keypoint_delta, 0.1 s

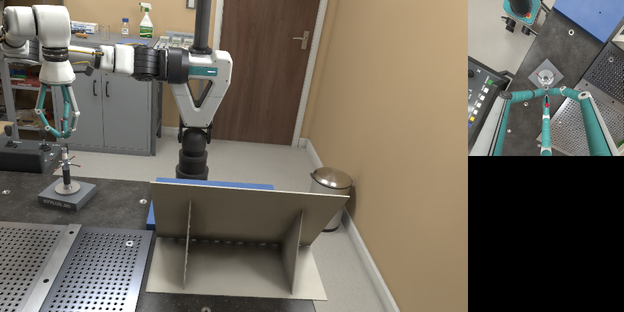R -419 469 969, 0 100 0, 8 0 -100, 7, tips 0 -9 199, 9 6 199, -8 5 199. Base. Camera 680, 5 45 89, 99 -11 0

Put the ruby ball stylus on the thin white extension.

R499513501501501493500501507t500510497i488491494m514493494
